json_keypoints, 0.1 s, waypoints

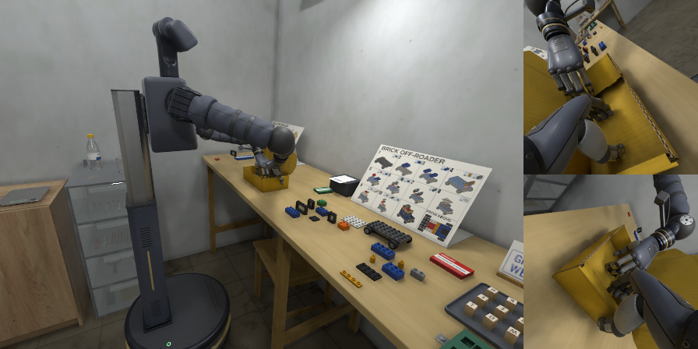R 534 -59 46, 39 3 -92, -10 99 -1, 47, tips 15 14 125, 21 77 126, 4 77 125, -13 78 122, -27 79 109. L 505 78 17, 1 0 -100, -7 100 0, 56, tips 16 -12 124, 21 -82 125, 4 -84 125, -13 -86 122, -28 -88 109. Base. Camera -94 -1082 477, 44 84 -32, 89 -45 3
{"right": {"points": [486.3, -62.6, 156.3, 537.0, -92.3, 46.3, 530.0, -25.3, 45.7], "thumb": [15.2, 14.3, 124.5], "index": [21.1, 76.9, 126.1], "middle": [4.1, 76.6, 125.0], "ring": [-12.6, 77.9, 122.0], "little": [-27.5, 79.3, 109.3]}, "left": {"points": [503.7, 78.4, 136.8, 501.9, 116.6, 16.8, 507.4, 40.4, 16.8], "thumb": [15.6, -11.7, 124.1], "index": [21.1, -82.3, 124.8], "middle": [4.0, -83.9, 124.6], "ring": [-12.7, -86.3, 121.5], "little": [-27.6, -88.3, 109.4]}, "base": [0.0, 0.0, 0.000]}

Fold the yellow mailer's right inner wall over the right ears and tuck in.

{"right": {"points": [489.3, -57.9, 148.8, 540.6, -84.0, 40.3, 535.9, -32.0, 38.2], "thumb": [15.2, 17.4, 124.4], "index": [21.2, 75.9, 126.3], "middle": [4.1, 76.6, 125.7], "ring": [-12.6, 77.7, 122.0], "little": [-27.4, 79.8, 108.9]}, "left": {"points": [503.8, 83.3, 115.4, 500.4, 123.6, -4.6, 506.2, 43.2, -4.6], "thumb": [14.7, -9.0, 124.7], "index": [21.1, -84.7, 125.1], "middle": [4.0, -85.1, 125.0], "ring": [-12.7, -86.5, 121.5], "little": [-27.5, -88.3, 109.4]}, "base": [0.0, 0.0, 0.001]}
